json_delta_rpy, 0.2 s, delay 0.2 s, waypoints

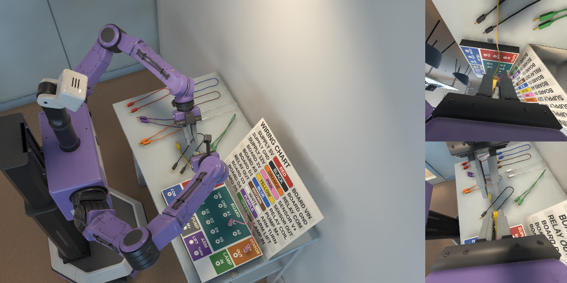R 471 -117 180, 0 71 -71, 100 0 0, 10. L 467 -45 175, 0 -62 -78, 100 2 -2, 18. Base. Camera 206 -811 1454, 22 49 -84, 95 -32 6

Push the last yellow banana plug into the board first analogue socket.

{"right": {"position": {"x": -0.4, "y": -1.0, "z": 0.8}, "rotation": {"roll": -0.1, "pitch": -0.3, "yaw": -0.3}, "grip": 0.00}, "left": {"position": {"x": -28.2, "y": 72.8, "z": -40.0}, "rotation": {"roll": 32.7, "pitch": 1.1, "yaw": 8.7}}}
